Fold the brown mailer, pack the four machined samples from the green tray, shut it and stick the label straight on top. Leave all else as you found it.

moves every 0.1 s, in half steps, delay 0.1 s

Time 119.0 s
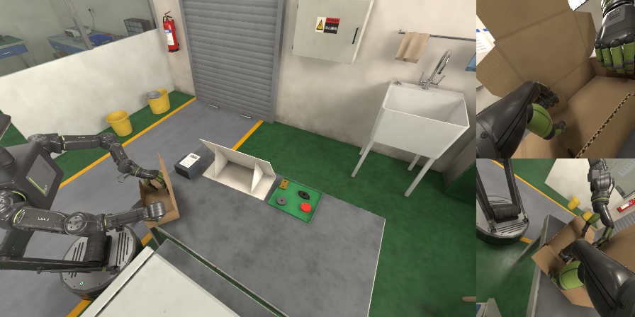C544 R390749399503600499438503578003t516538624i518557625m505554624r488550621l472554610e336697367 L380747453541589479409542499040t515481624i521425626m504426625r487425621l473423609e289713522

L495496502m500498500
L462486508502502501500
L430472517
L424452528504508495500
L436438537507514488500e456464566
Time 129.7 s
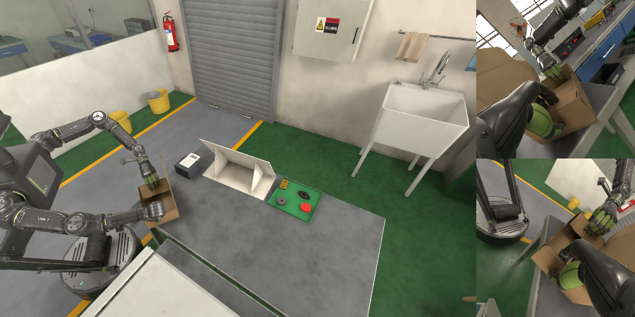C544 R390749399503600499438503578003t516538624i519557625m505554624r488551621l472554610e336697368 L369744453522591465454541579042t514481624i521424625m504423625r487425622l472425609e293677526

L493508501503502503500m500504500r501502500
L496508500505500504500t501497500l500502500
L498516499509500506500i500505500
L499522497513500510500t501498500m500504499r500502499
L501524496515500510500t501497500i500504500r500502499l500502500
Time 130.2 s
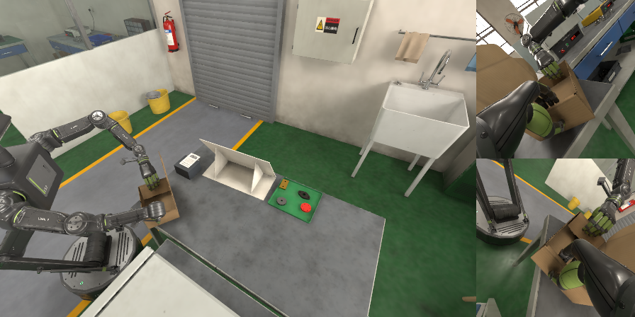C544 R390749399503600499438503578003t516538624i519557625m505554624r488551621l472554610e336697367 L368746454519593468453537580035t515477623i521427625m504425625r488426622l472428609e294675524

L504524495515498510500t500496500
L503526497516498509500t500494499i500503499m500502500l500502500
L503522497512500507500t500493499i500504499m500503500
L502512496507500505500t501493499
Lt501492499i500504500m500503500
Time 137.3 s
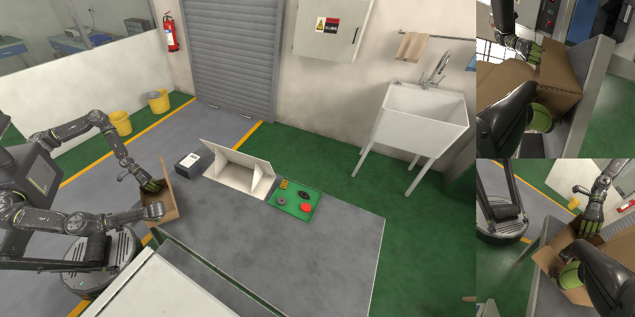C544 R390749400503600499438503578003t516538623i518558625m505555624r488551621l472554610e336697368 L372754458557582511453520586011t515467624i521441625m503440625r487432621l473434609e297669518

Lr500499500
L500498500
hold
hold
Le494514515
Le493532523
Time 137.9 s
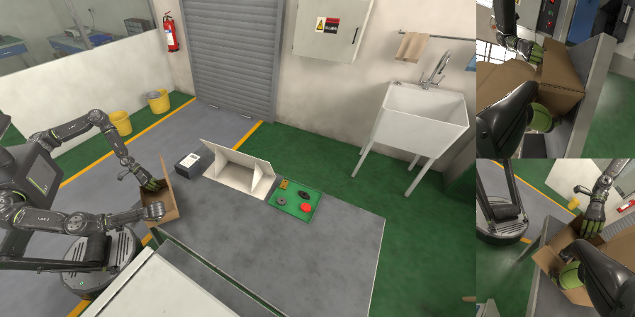C544 R390749400503600499438503578003t516539623i518558625m505555624r488551621l472554610e336697368 L372753458557581511455521587011t515467624i521441625m503440625r487431621l473434610e296669519

Le489536528
L500498500e490540524
L500498500499500497500e488540525
Le489544521
L500498500e487548523
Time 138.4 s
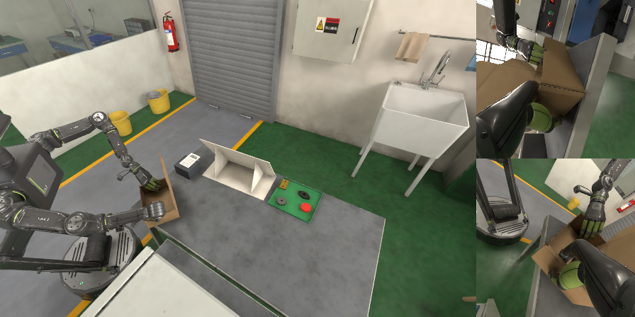C544 R390749400503600499438503578003t516539623i518558625m505555624r488551621l472554610e336697368 L372753458558581511455521587011t515466624i521441625m503440625r487431621l473434610e293680526

Le485548520
L500498500e488552514
Le486552514
Le481558514
L502496501e481562510
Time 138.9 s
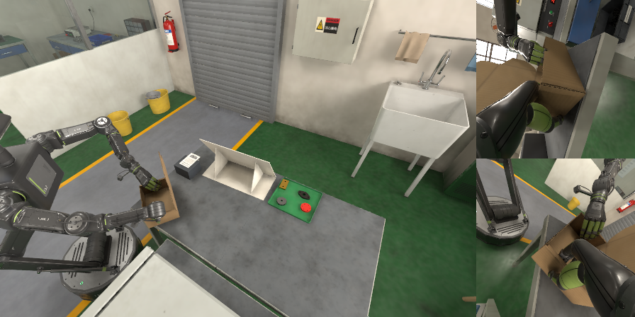C544 R390749400503600499438503578003t516538623i518558625m505555624r488551621l472554610e336697368 L372753458557581510454521587011t515467624i521441625m503440625r487431621l473434610e290691530

Le481566505
L500498500501500498500e480568501
L500498500e482560497
Le488534497
hold
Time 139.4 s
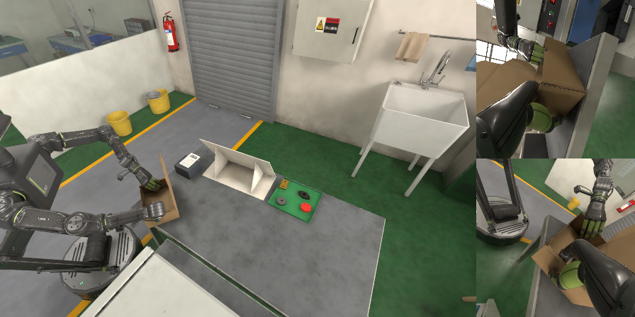C544 R390749399503600499438503578003t516538623i518558625m505555624r488551621l472554610e336697368 L372753458557581510455521587011t515466624i521441625m503440625r487431621l473434610e285708530

L500500500
hold
hold
R498520495t503528487i502485494m500492497r500498499 L498496499501502507500t501494498i500503499m501502499
R497514497t502526488i502486494m500493497 L496492498504508517500t501486496i500507498m501504499r501501500
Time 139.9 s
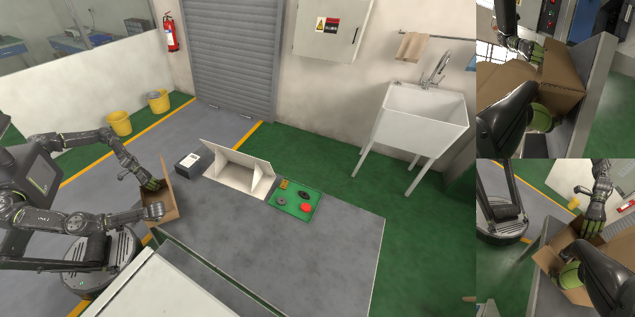C544 R390749400503600499438503578003t516538623i519558625m505555624r488551621l472554610e336697368 L372753458557581510455520587011t515466624i521441625m503440625r487431621l473434610e285707530

R497508497t502524489 L497488497505510524500t502482494i500509497m501505498r501502500l499502500
R496502498t501523490i499487495m500494497r500499499 L495488496505512526500t501486495i500506498
R496500498i499488495 L491486494505512526500t501488496i499507498m500505498r500501500
Rt500522491i499488496 L491486494505512526500t501487495r500501500l500502500
L493490495503508520500t501485494i499509496r500501500
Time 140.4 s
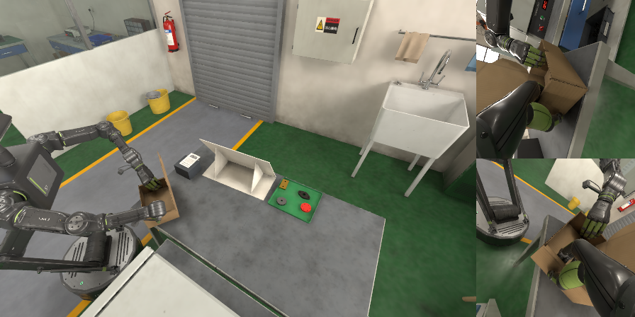C544 R391749400502600498438503578003t518538624i520558625m505555625r488551621l472554610e336697368 L371751458541591510460508591005t516462623i521443625m504442625r488433621l473435610e291695528

Rt500521491i500489496r500499500 Lt501484494i500509496
R496500500m500494498 Lt500487495i500508497m500502499r500501500l500502500
L496498499
hold
R496494500 L498490499t500486495r500501500l500502500
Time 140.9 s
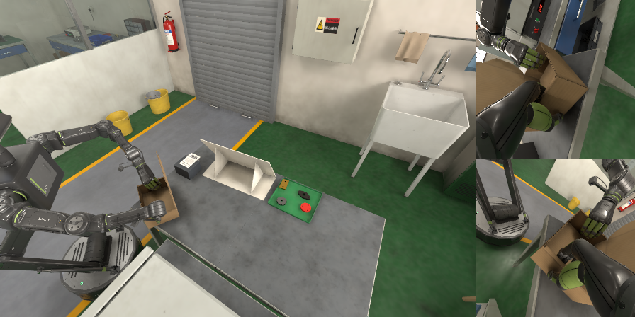C544 R390749399502600498438503578004t517538624i521558625m505555625r488551621l472554610e336697367 L370750457533594510463503593005t516463623i521443625m504442624r488435621l473438609e292693526

R496482500 L498478499t500484494i499510496m500503499
R496464500 L498464499t500482493i499511496m500504499r500502500
R496450500 L496452499t501481493l500502499
R491448505 L494448504500502500500r500502500
R487452512 L489452511i500512495
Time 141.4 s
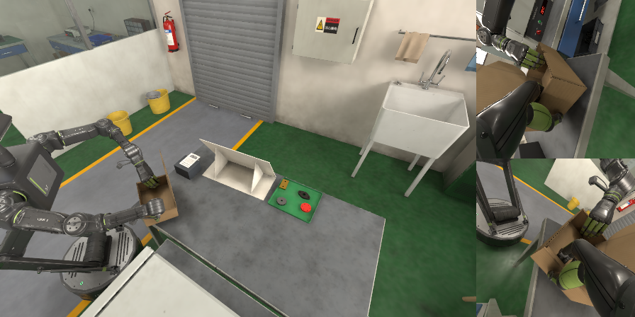C544 R390741399502600498438503579004t517538624i521558625m505555625r488551621l472554610e336694365 L370742457533594510463503593004t516462624i520443625m504442625r488437621l473441609e292689527

R478462523500502500500 L484462524500502500500t501481492r500502500e485480520
R467470534500504500500r500498499e495506474 L474472537500504500500e478484532
R455476547500504500500e494510472 L466476551500504500500e464490541
R446474558500506500500 L458476561500504500500t500481492r500502500e455494548
R439470566500506500500 L452472571500506500500e444498553
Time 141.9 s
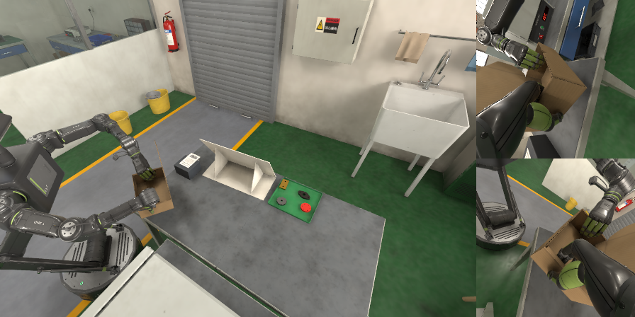C544 R384733406502600498440503580004t517538624i521558625m505555625r487551621l472554610e335695359 L365735465534594509465503594004t516462624i521443625m504443625r488439621l473441609e287685534

R432466572500506500500 L449468579500508500500e437496554
R431466575500508500500 L447468582500508500500e434494551
R431470575502508501500 L447468582499506502500r500502500
R434468573502508501500 L449468579499506502500
R439470566500506500500t499521491m500493496 L451472573500506500500
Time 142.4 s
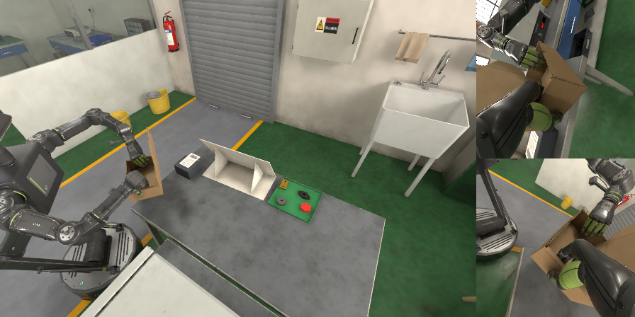C544 R367726426502600497445504583004t517538624i521558625m505555625r487551621l472554610e334697357 L353727485534594507471504596004t516462624i521443625m504442625r488441621l473441609e270684548

R446472558500504500500 L457474563502506501500
R455476547502504501500 L464478552501506503500r500502499l501500500
R467484534502504501500 L473484539
R478490521 L483490526
R487494510 L490492513500500500500t499482492l499500500
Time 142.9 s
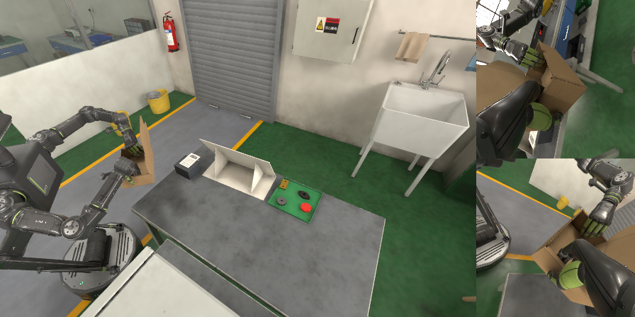C544 R355719441502600497449503586004t517538624i521558625m505555625r487551621l472554610e335697363 L342721501534594505476504597004t516462623i521443625m504442625r488442621l473441609e256684555

hold
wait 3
L498498499
R500498496 Lt499482493l501501500
hold
hold
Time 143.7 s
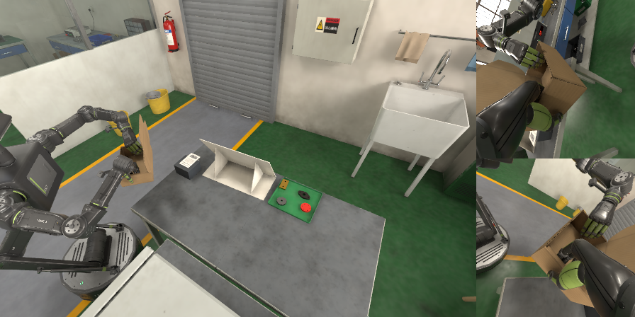C544 R353719443501600498449503586004t517538624i521558625m504555625r487551621l472554610e336697364 L341720502534594505476504597004t515462623i521443625m504442625r488442621l473441609e255684555

hold
B501501500
B503503501
R499498497 B507506501
B510510501
B513514502
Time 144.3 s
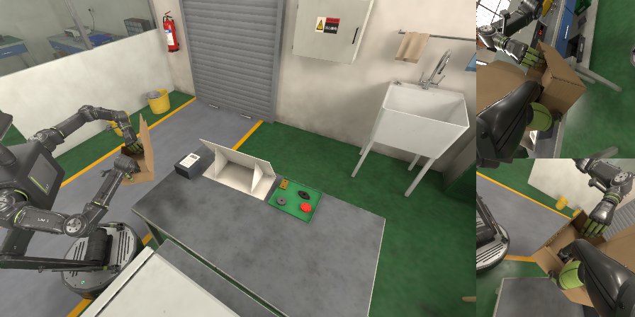C544 R355719445502600498449503586004t517538624i521558625m504555625r487551621l472554610e338697367 L343720505534594505476504597004t515462623i521443625m504442625r488442621l473441609e256684558

B517517503
B520520503
B523523503
B526526504
B529529505
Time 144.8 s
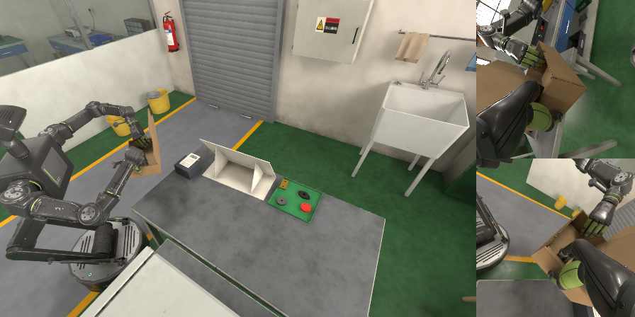C544 R362719461502600498448503585004t517538624i521558625m504555625r487551621l472554610e346697382 L350720521534594505475504597004t515462623i521443625m504442625r488442621l473441609e262684572

B531531505
B534534505
B536537505
B539539506
B541541506
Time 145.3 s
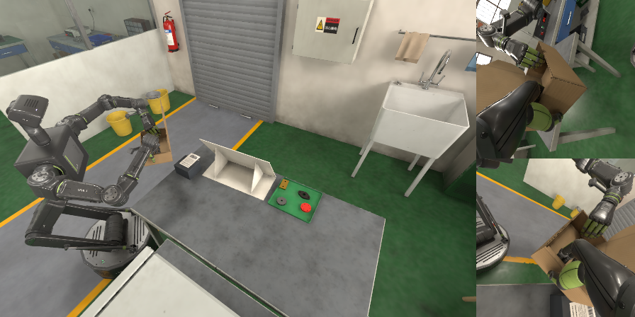C544 R373719484502600498447503584004t517538624i521558625m504555625r487551621l472554610e356697402 L359720543534594506473504596004t515462623i521443625m504442625r488442621l473441609e270684591

Lt499483493l502501500 B543544506
B545546507
B547548507
B548549507
Ll499500499 B550550507
